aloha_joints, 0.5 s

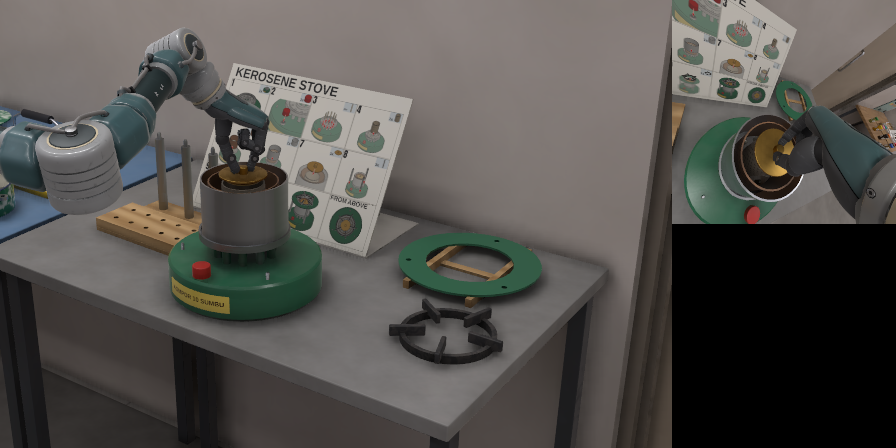R joints 67 86 -56 110 62 -79 55, 496 -440 225, 1 0 -100, 85 -52 1, 3, tips 15 33 124, 16 59 126, 7 45 63, -10 43 56, -22 42 51. Torso joints 619. Base. Camera -745 -1508 840, 75 53 -40, 58 -81 1
[1.174, 1.502, -0.971, 1.918, 1.080, -1.383, 0.963, 0.04, 0.015, 0.033, 0.124, 0.016, 0.059, 0.126, 0.007, 0.045, 0.063, -0.010, 0.043, 0.056, -0.022, 0.042, 0.051, 0.619, 0.000, 0.000, 0.000]

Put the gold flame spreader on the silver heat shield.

[1.152, 1.510, -0.984, 1.925, 1.068, -1.351, 0.980, 0.00, 0.016, 0.044, 0.122, 0.017, 0.049, 0.123, 0.007, 0.045, 0.063, -0.010, 0.043, 0.056, -0.022, 0.042, 0.051, 0.619, 0.000, 0.000, 0.000]
